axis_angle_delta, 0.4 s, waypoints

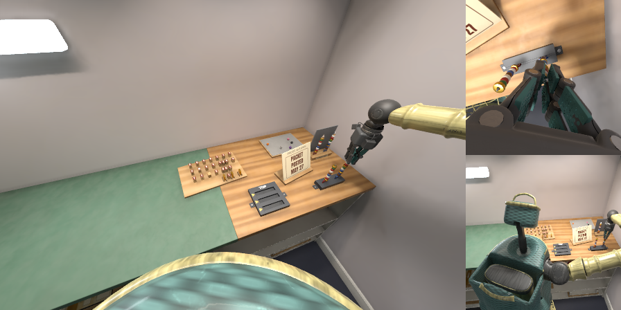R 718 -457 170, 0 0 -100, -12 -99 0, 8. Base. Camera 133 10 669, 72 10 -68, 14 -99 0

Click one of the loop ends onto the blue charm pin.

position: 0.0 0.0 0.6; gripper: 0.0
base: 0.0 0.0 0.0
